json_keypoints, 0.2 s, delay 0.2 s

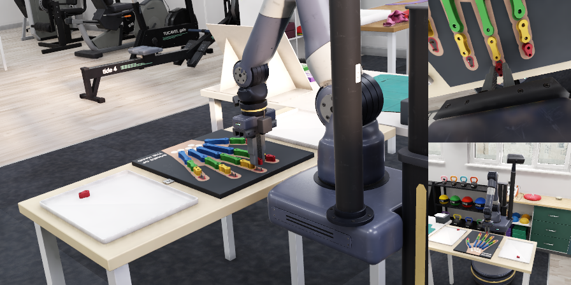R 333 31 845, 0 0 -100, 6 -100 0, 15. Base. Camera -728 968 1375, 75 -57 -32, -63 -77 -10
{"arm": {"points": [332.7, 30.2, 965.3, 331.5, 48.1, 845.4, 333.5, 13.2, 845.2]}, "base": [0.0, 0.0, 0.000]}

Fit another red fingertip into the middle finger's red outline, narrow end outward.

{"arm": {"points": [332.9, 30.5, 956.7, 332.3, 40.9, 836.7, 333.2, 20.9, 836.6]}, "base": [0.2, -0.2, 0.000]}
